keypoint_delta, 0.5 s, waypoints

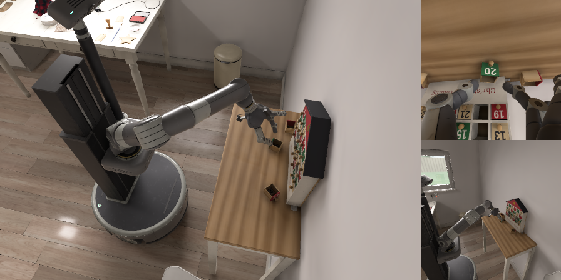R 272 978 724, 60 77 -24, 41 -4 91, 51, tips 0 -38 176, 30 124 157, 0 36 178, -30 123 159. Base. Camera 1050, 0 81 58, 100 1 0

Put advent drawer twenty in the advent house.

R504528500498499501498499491t500500500i500499501m500500500r500502498 B500500500
